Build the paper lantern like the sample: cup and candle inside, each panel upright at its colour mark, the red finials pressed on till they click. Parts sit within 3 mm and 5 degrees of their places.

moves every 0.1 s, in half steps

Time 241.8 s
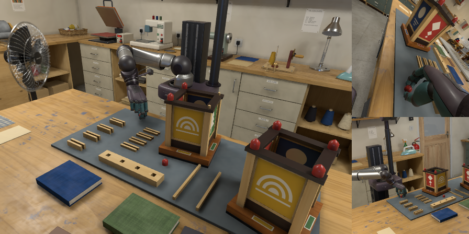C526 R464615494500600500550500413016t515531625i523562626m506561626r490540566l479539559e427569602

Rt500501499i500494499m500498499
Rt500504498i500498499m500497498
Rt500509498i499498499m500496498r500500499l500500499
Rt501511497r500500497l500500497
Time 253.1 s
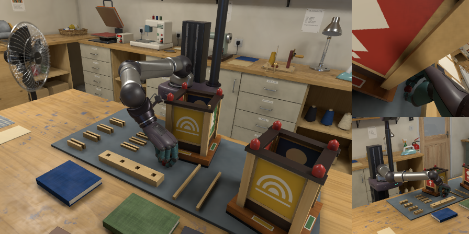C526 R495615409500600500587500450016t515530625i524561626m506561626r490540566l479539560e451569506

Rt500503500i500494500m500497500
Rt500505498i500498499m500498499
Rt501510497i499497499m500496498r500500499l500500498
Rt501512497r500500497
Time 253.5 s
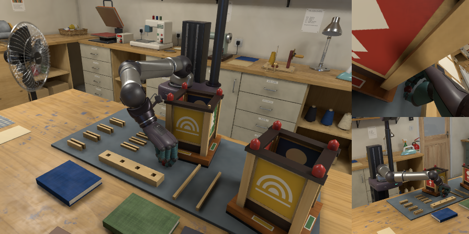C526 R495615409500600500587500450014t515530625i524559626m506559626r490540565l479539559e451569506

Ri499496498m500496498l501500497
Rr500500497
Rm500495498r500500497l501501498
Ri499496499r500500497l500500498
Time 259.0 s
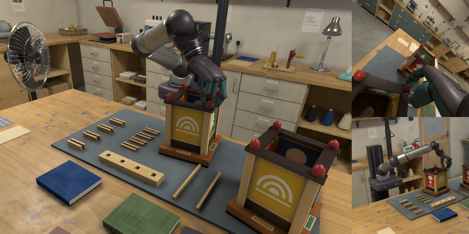C526 R527564414500600500579499439023t515526625i524564625m506565625r490542559l479541554e466540505

R500470504t500497500i500506500m500505500r500501503l500500503
R499468503i500501500r500500502l500500503
R499476503r500500502
hold
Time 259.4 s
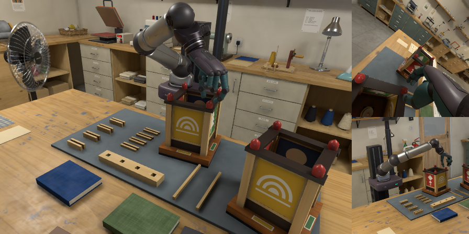C526 R527559414501600500579499439032t515523625i524570625m506570625r490542563l478540558e468538505

R499494503t500501499r500500502l500500501
hold
Rr500499501
Rr500499501l501499501
hold
Rr500499501
Rt504502501i500504501m500501500
Rt528515498i502524500m500513503r500499507l500500501
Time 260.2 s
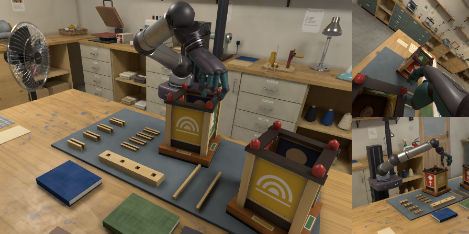C526 R527559414500600500579499439031t516524624i524571626m506570625r490540566l479539559e468537504

Rt547534485i502547492m500542502r499507532l500500514
Rt545552469i502556480m499560492r494547553l493521540
Rt519559457i501546474m498564475r494591532l481564537
Rt494548462r494590500l480579509
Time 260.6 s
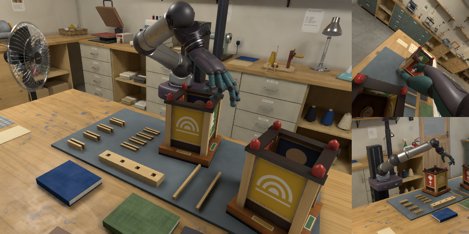C526 R527559414500600500579500439043t569566603i526625613m506623624r488566615l476548591e468537504

Rt485528478i500510490l488559485
Rt494509492i500504495m500506493l497524484
Rt494503500r499509491l501508493
R502500504m500502498l501503497
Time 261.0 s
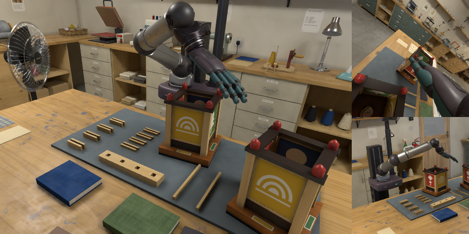C526 R527559414500600500579499439030t559603574i527643597m505653602r483641602l459622586e468537504

R503504503498500496500r500504496
R507514501492502490500
R511526500487502484500t500500499
R516538498479504476500t500500499e438548517
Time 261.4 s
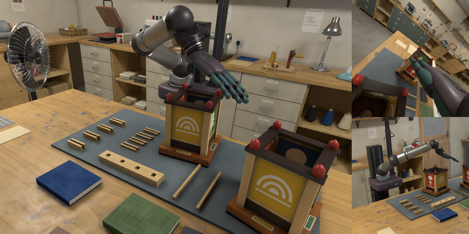C526 R528561414504600496579494438030t555604574i527643597m505654602r483645597l460623585e465539506

R523550497474506468500r500500499
R527558498470508463500
R530562499468508459500t500500501r500500499
R528562499470506463500
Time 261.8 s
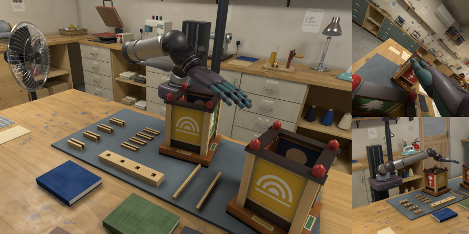C526 R532569412520597483574474438030t556604574i527643597m505654602r483645597l460623585e453550509

R523560499474504469500r500500501
R517552499481504480500e470568510
R510544503488502487500t501500500e481552506
R503534503
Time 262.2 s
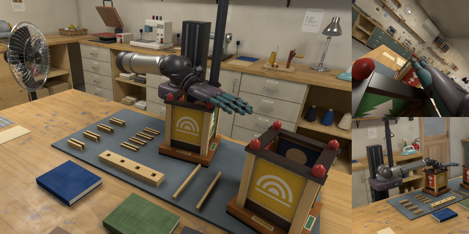C526 R537579411535588469566453441030t556604575i527643597m505654602r483645598l460623585e447561512

R501526502t499500500r500500499
R501522502t497501500
R501518502r500500499
R499522503t499501500
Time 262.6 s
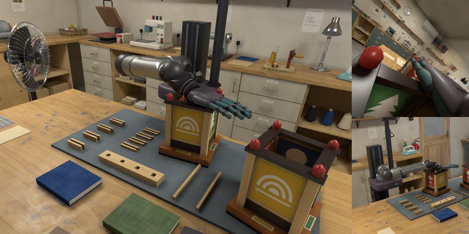C526 R537582411536588468565452442029t554604575i527643597m505654602r483645597l460623585e446563512

R499528503t501500500
R501530502
Rt501500500
Rt502499500
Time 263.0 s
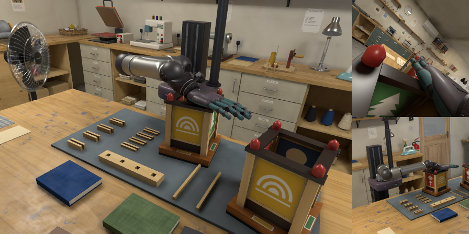C526 R537583412535588467566452442030t556604575i527643597m505654602r483645597l460623585e446563512

Rt499500500
hold
Rt499500500
hold
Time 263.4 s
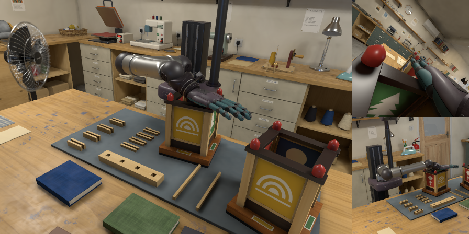C526 R537583412534588468566453442030t555604575i527643597m505654602r483645597l460623585e446562512

Rt501500500
hold
hold
R500516500
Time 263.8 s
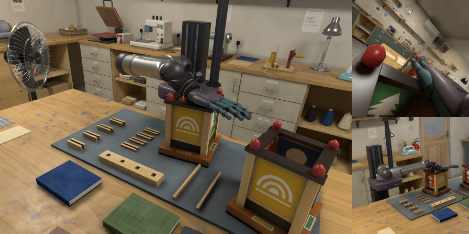C526 R537583412534588468566453442030t556604575i527643597m505654602r483645597l460623585e446562512

R500504500
R501480502
R504456505
R508444519e499480507
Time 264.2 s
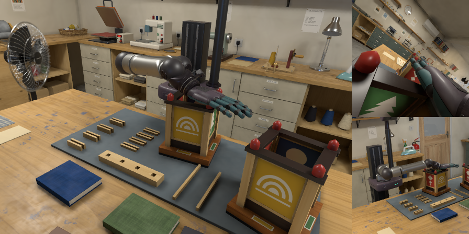C526 R537579411535588468566453441030t556604575i527643597m505654602r483645597l460623585e447561512

R516446539e493470516
R525464567e481460534
R536480593e478446546
R542496613e476434557
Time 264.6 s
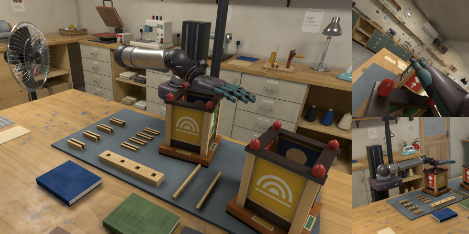C526 R541573422536588468565452442030t556604575i527643597m505654602r483645597l460623585e444554516

R547510621e482426561
R542524608e489430557
R533534586e498442542
R520536554e502464525
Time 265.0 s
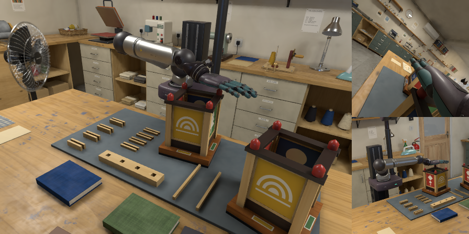C526 R548577439536588468565452442030t556604575i527643597m505654602r483645597l460623585e442542526

R510534530e502484510
R503530514
R502524506
R502520504
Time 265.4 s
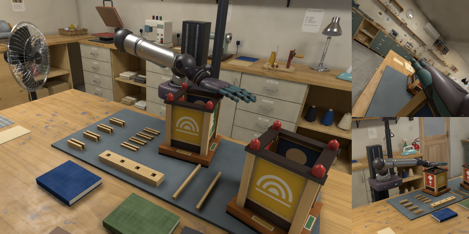C526 R549582441536588468565452442030t556604575i527643597m505654602r483645597l460623585e443540527

R501520502
R499526503
R498528501
R498528501
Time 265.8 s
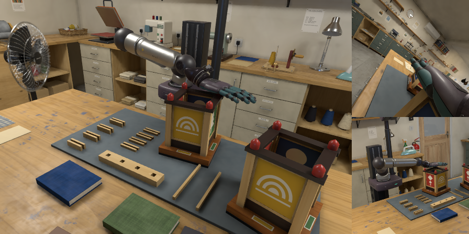C526 R549583441535588467566452442030t556604575i527643597m505654602r483645597l460623585e443539527

hold
hold
R500526500
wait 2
R500516500
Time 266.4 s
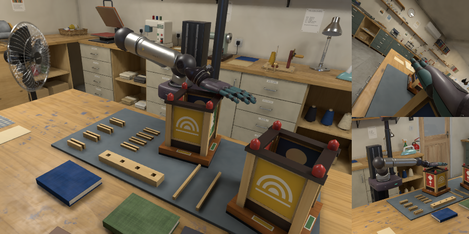C526 R549583441534588468567453442030t556604575i527643597m505654602r483645597l460623585e444539527

R500502500
R499480498
R496456500
R483446507498502494500
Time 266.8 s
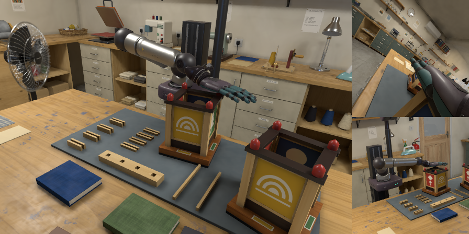C526 R549581441535588468566453441030t556604575i527643597m505654602r483645597l460623585e443539528

R464450517498504496500e471510536
R434468529499508498500e456520557
R407484536500510500500e443534577
R386498544500512500500
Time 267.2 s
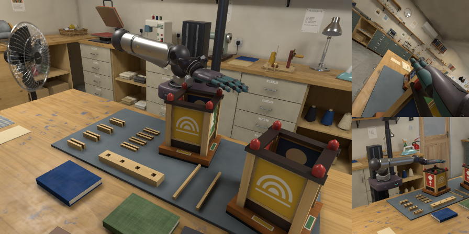C526 R542574443535588467564452440030t556604575i527643597m505654602r483645597l460623585e437542536

R381508547500512500500
R396520542500510500500
R420528533
R451532522500504500500
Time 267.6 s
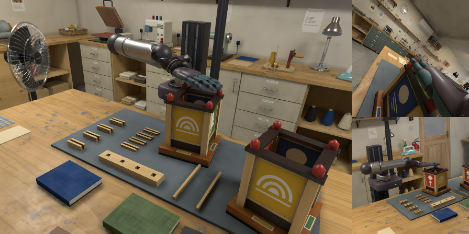C526 R524576450533588464560452436030t556604575i527643597m505654602r483645597l460623585e428549551

R475532512
R492530506
R499526503
R500522500
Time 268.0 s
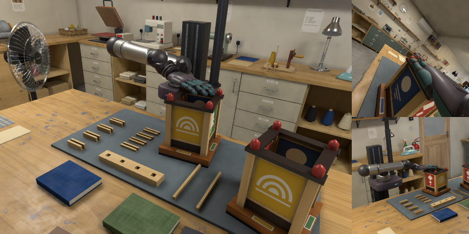C526 R519582452533587464559452435030t556604575i527643597m505654602r483645597l460623585e427552554

R501520502e497512497
R501524502
R501528502
R500528500
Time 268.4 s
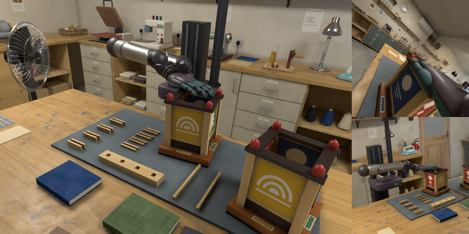C526 R519582452532588464559452435030t556604575i527643597m505654602r483645597l460623585e427552554

hold
R502528499
hold
hold
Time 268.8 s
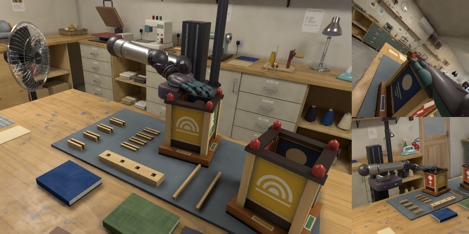C526 R519583452530588464560453435030t556604575i527643597m505654602r483645597l460623585e427551554

R502516499
R502504499
R501482497
R500460494
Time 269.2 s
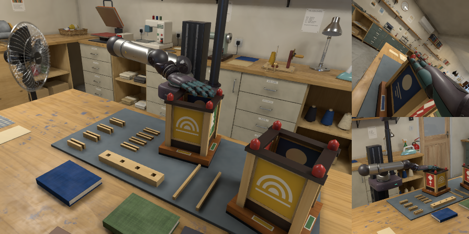C526 R519583452530589465560454435030t556604575i527643597m505654602r483645597l460623585e427551554

R494448481
R487450464
R473464435e504530451
R463478409e509540432
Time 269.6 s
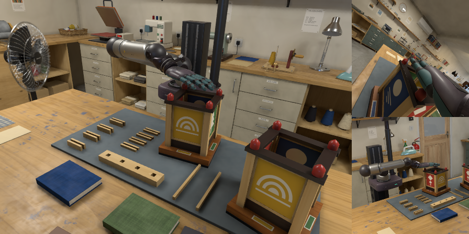C526 R517575447532588464559452435030t556604575i527643597m505654602r483645597l460623585e427553550

R455496391e514550419
R454510387e517556420
R460524402
R470532426
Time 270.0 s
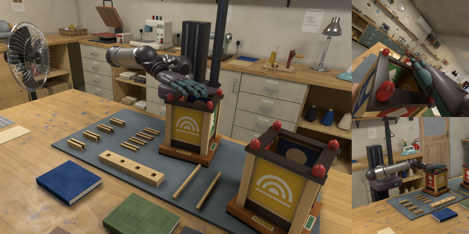C526 R510575431533588465559452435030t556604575i527643597m505654602r483645597l460623585e430562537

R482534456
R491532478
R497528493
R497522499
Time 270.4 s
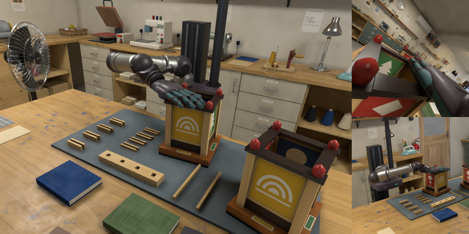C526 R507581423532588465559452435030t556604575i527643597m505654602r483645597l460623585e431566533

R499520503
R499520503
R501526502
R501528502
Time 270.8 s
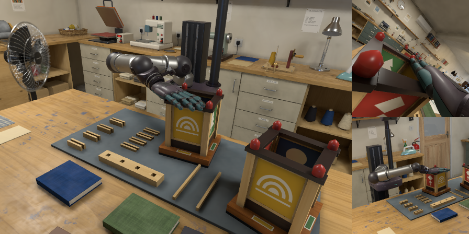C526 R507582423532588464559452435030t556604575i527643597m505654602r483645597l460623585e431566534

R501530502
hold
hold
hold
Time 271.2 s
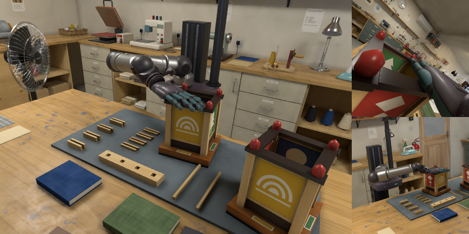C526 R506583423530588464560453435030t556604575i527643597m505654602r483645597l460623585e431565534

hold
R502516499
R503500501
R501472502e500502500
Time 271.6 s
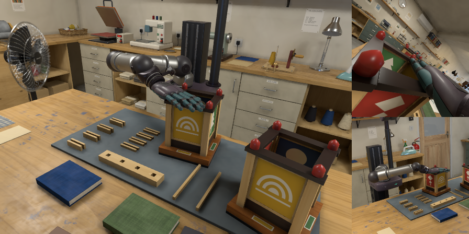C526 R506583423530589465560454435030t556604575i527643597m505654602r483645597l460623585e431565533

R494444511e497494508
R474416532e490482528
R454404558e481474553
R436402580e474480573
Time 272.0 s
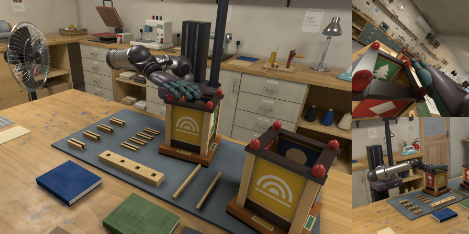C526 R504574425532588464559452435030t556604575i527643597m505654602r483645597l460623585e430562537

R424400594e473484582
R415402600
R416406601
R422420595
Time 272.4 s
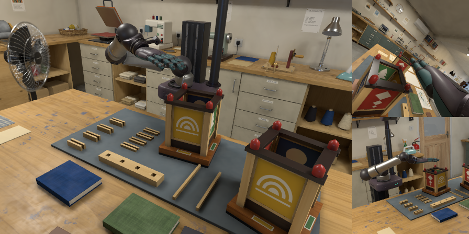C526 R492558440532587464559451435030t556604575i527643597m505654602r483645597l460623585e425560552

R431434585e489494567
R447452565e492502549
R464468545
R482482525
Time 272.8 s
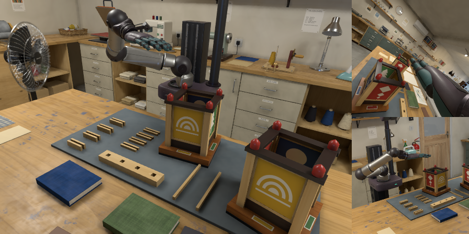C526 R480547453532587464559451435030t556604575i527643597m505654602r483645597l460623585e424559561

hold
hold
R501500502
hold
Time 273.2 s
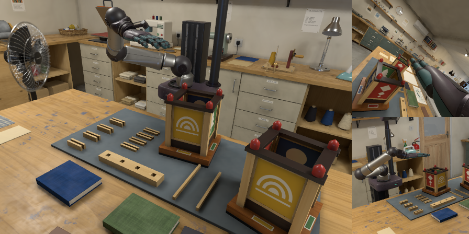C526 R479546455532588464559452435030t556604575i527643597m505654602r483645597l460623585e424559562

hold
hold
hold
R503500501
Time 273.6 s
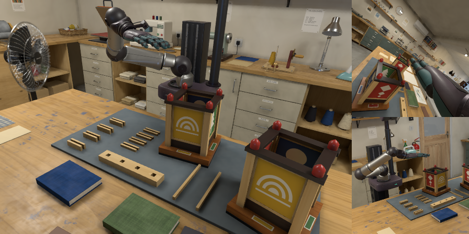C526 R479546455532588464559452435030t556604575i527643597m505654602r483645597l460623585e424559562

hold
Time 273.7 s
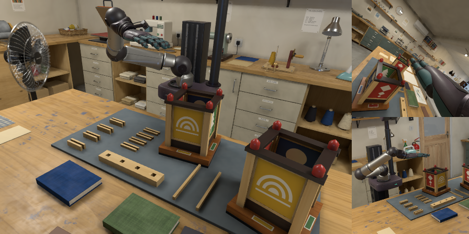C526 R479546455532588464559452435030t556604575i527643597m505654602r483645597l460623585e424559562

hold
R503500501
done
